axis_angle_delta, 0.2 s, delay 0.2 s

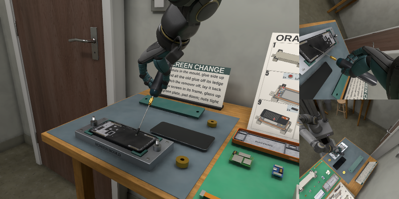R 540 123 149, 38 16 -91, -38 92 0, 21, tips 13 22 104, 20 55 105, 6 55 106. Base. Camera 254 -271 286, 52 78 -34, 83 -55 2

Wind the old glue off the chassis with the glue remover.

position: 0.1 0.0 0.0; gripper: 0.6; thumb: 0.1 1.7 -0.5; index: -0.2 -0.8 -0.2; middle: -0.1 -0.8 -0.3
base: 0.0 0.0 0.0
